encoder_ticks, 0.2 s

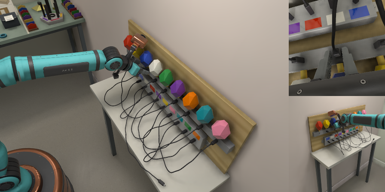R joints -16 5 96 9 30 -12, 842 243 1023, 71 29 -65, -38 93 0, 22. Camera 682 -624 1761, 13 68 -72, 98 -18 0
1866,2106,3136,2155,2387,1909,22

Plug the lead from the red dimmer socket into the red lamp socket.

1866,2104,3137,2155,2387,1909,22
